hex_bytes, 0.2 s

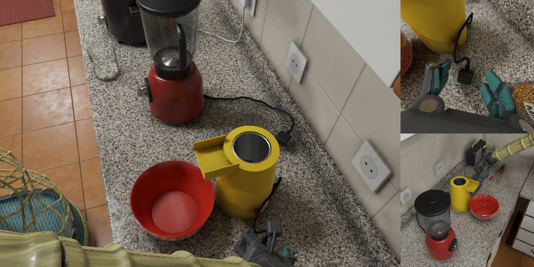R 142 729 249, 16 82 54, 86 15 -48, 74. Camera 788, 1 79 61, 100 -1 0

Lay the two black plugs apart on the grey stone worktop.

86D7DF6FE80080080056D
